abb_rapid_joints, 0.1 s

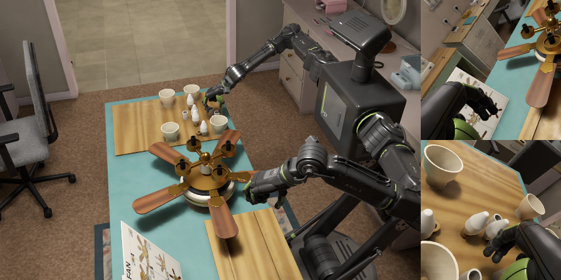R joints 99 92 -122 108 46 -47 67, 398 -511 85, 0 0 -100, 88 -48 0, 41, tips 15 19 124, 24 75 126, 6 74 126, -10 40 66, -21 39 59. L joints 121 77 -96 102 107 -75 -7, 433 344 368, 0 0 -100, -82 57 0, 49, tips 15 -15 124, 24 -78 125, 6 -79 126, -9 -40 66, -22 -39 60. Torso joints 461. Base. Camera 709 1088 1220, -14 -77 -63, -98 21 -4
T_ROB_R: MoveAbsJ [98.6,92.0,-122.3,107.8,45.9,-46.7,66.6], vmax, fine, tool0;
T_ROB_R: g_MoveTo 40.7;
T_ROB_R: Set_thumb [14.9,18.8,124.3];
T_ROB_R: Set_index [24.1,74.6,125.6];
T_ROB_R: Set_middle [6.1,74.3,125.5];
T_ROB_R: Set_ring [-9.9,40.4,66.0];
T_ROB_R: Set_little [-21.5,39.1,59.3];
T_ROB_L: MoveAbsJ [121.0,76.7,-96.4,101.9,107.4,-75.3,-7.0], vmax, fine, tool0;
T_ROB_L: g_MoveTo 48.5;
T_ROB_L: Set_thumb [14.9,-15.1,123.8];
T_ROB_L: Set_index [24.1,-78.4,125.5];
T_ROB_L: Set_middle [6.1,-78.7,125.6];
T_ROB_L: Set_ring [-9.5,-39.7,66.1];
T_ROB_L: Set_little [-21.7,-38.6,59.5];
Set_torso [461.2];
Set_base [0.0,0.0,0.0];

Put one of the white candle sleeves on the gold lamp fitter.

T_ROB_R: MoveAbsJ [98.2,91.7,-122.7,107.6,45.3,-46.1,67.4], vmax, fine, tool0;
T_ROB_R: g_MoveTo 40.2;
T_ROB_R: Set_thumb [14.8,19.5,125.0];
T_ROB_R: Set_index [24.9,74.5,125.7];
T_ROB_R: Set_ring [-10.0,40.7,65.3];
T_ROB_R: Set_little [-21.2,39.2,59.5];
T_ROB_L: g_MoveTo 48.6;
T_ROB_L: Set_thumb [14.7,-14.3,123.9];
T_ROB_L: Set_index [24.2,-78.2,125.5];
T_ROB_L: Set_middle [6.1,-79.3,125.6];
T_ROB_L: Set_little [-21.4,-38.9,58.8];
Set_base [0.0,-0.1,0.0];
